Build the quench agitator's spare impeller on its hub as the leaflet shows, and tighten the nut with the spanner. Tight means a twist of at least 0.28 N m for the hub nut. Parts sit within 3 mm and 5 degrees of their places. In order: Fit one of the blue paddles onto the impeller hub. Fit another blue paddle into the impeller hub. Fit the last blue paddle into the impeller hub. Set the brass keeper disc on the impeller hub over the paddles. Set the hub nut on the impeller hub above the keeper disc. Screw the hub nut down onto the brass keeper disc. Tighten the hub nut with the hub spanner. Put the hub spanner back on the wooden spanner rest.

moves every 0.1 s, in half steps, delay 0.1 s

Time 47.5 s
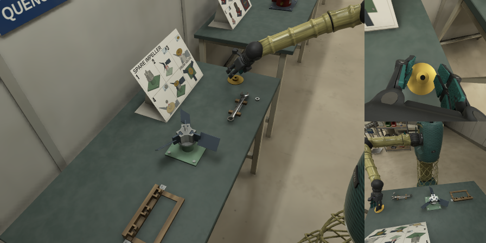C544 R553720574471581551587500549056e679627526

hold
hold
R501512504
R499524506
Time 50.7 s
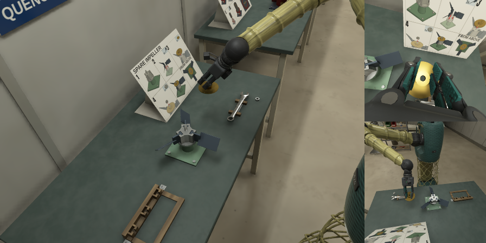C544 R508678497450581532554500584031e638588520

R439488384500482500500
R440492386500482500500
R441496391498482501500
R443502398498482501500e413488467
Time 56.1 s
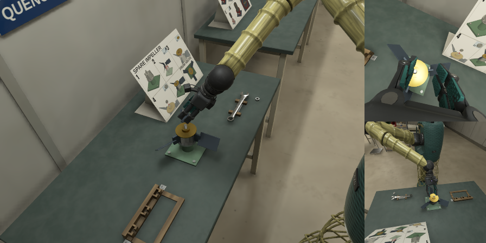C544 R491684461446581521537500593049e607582509

R591522574501518497500
R591520571499518498497
R593522570499520498500
R594522572502520499500
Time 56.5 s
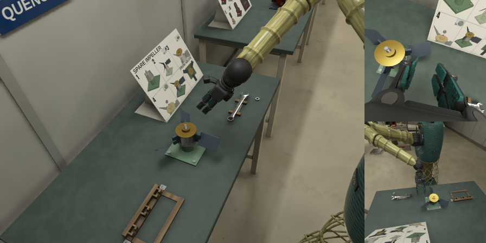C544 R511688476450583527549501587045e628588518

R593522573502520499500
R591522571501520497497e617570527
R591522571501520497500e620580520
R589520570502518499500
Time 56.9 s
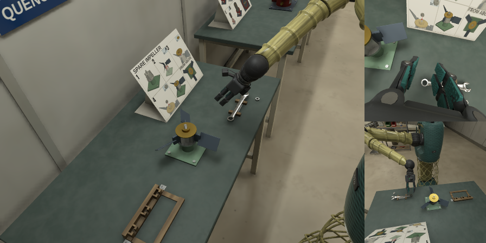C544 R531693491455583533560501580042e652601525

R581520563503516501500
R575518558503516501497
R569516555502516499500
R565514550502514499500
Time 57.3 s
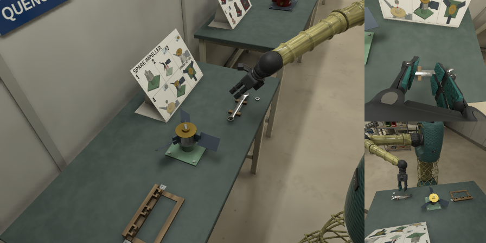C544 R548697505459582539569501572039e679623526

R565516550503514501500e589620471
R570518554503516501500e587616461
R579520563504518499500
R572532560504516502497
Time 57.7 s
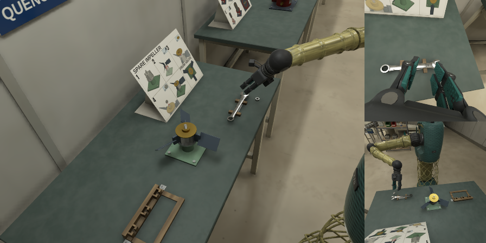C544 R565701518463582544577501564039e704656516

R559552555504514502500
R538568542
R515574526502504499500
R503566515
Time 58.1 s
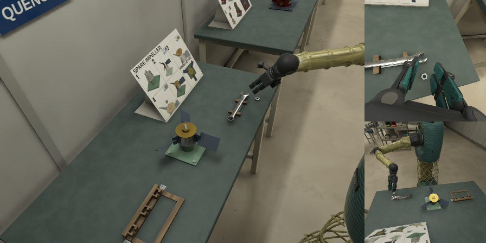C544 R573713526465581547581501559036e713666509

R498552508502502499500
R497530502
hold
hold
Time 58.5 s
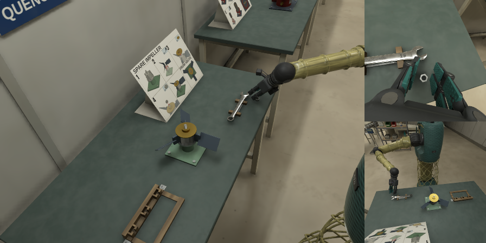C544 R573722528466581548582500558036e712665510

R502500499
hold
hold
hold
R502504503500506500500e497506499
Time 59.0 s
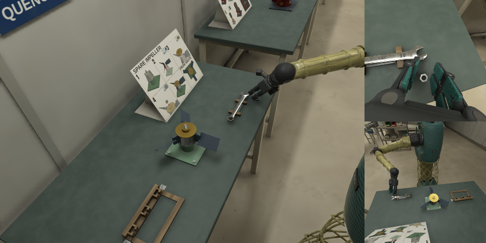C544 R573722528466581548582500558036e712665510

R503512508501512502500
R502516506501510502500
R501518502
R500510500500502500500
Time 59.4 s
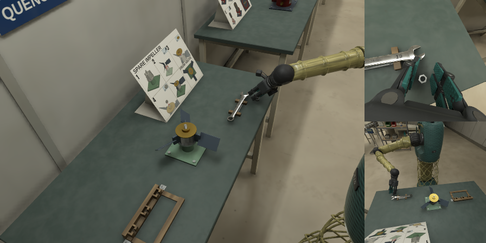C544 R573725529468581550585500553036e711666510

R499502498500500500464
hold
hold
hold
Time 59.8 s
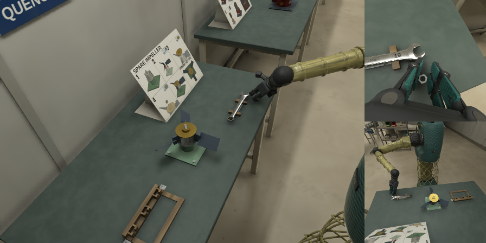C544 R573726530469581550585500553018e711666511

R502496499
R499480498
R498460497
R489440491500498500500
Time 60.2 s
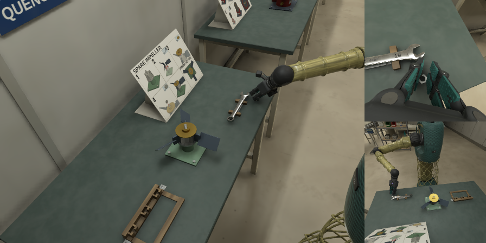C544 R573725530469581550585501553018e711666510

R477432480499496498500
R450432459501490497500
R429438442502484499500
R423444436500482500500
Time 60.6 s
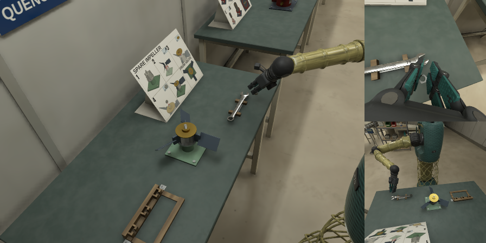C544 R568711525467581549583500556018e706659515

R425446435498482501500
R427446436498482501500
R426446437498482501500
R423448436497482499500
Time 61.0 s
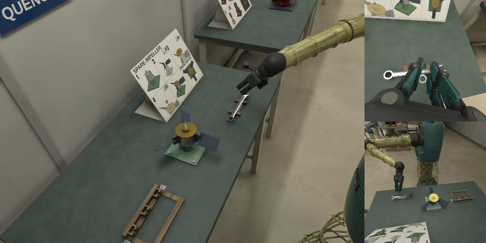C544 R550698510460581544574500567018e681625525

R421444433497480499500
R420444431500480500500
R419446430500480500500
R416452429498480501500
